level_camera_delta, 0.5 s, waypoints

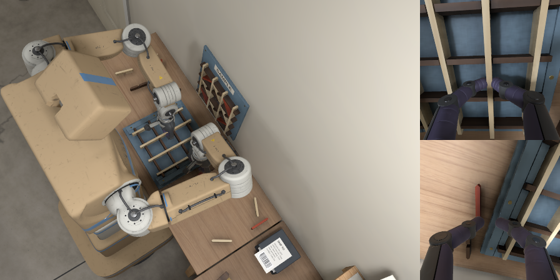R 111 1524 483, 0 100 0, -73 0 68, 15, tips 0 -16 146, 0 15 146. L -14 1541 623, 1 100 -3, -54 3 84, 2, tips 0 9 145, 0 -9 146. Base. Camera 2444, 10 93 36, 99 -10 0

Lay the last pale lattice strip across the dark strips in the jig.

R500500500500500500499t500501500 L500505501500500500498t500495498i500508496 B500500500
